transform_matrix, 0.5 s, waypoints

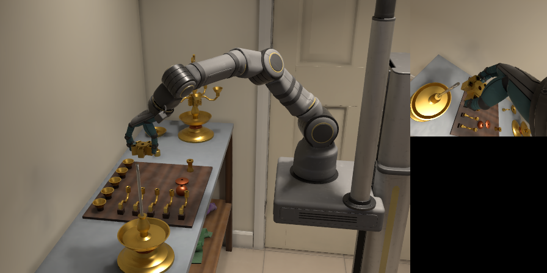R 510 302 334, 0 0 -100, 97 -25 0, 48, tips 12 9 104, 19 70 105, 6 68 106. Base. Camera 146 1336 857, 17 -89 -42, -98 -18 -2
matrix: 0.246 0.969 0.001 0.510 0.969 -0.246 -0.002 0.302 -0.002 0.001 -1.000 0.334; gripper: 0.048; thumb: 0.012 0.009 0.104; index: 0.019 0.070 0.105; middle: 0.006 0.068 0.106
base: 0.000 0.000 0.000

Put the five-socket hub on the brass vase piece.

matrix: 0.247 0.969 0.011 0.517 0.969 -0.246 -0.018 0.334 -0.015 0.015 -1.000 0.328; gripper: 0.033; thumb: 0.014 0.030 0.101; index: 0.021 0.061 0.104; middle: 0.004 0.056 0.103
